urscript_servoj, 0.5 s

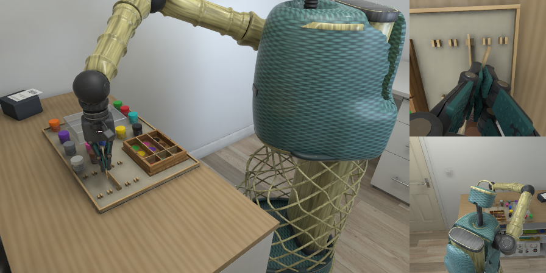R joints 111 -1 65 85 114 68 -27, 700 252 89, 1 0 -100, 97 25 1, 2. Torso joints 559. Base. Camera 494 992 623, -10 -84 -53, -99 11 2
servoj([1.9376, -0.0122, 1.1416, 1.4880, 1.9882, 1.1947, -0.4773])
rq_move(250)
set_torso([0.559])
set_base([0.000, 0.000, 0.0000])

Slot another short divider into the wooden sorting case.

servoj([2.0999, 0.0936, 1.0353, 1.7810, 2.0455, 1.0438, 0.3059])
rq_move(255)
set_torso([0.558])
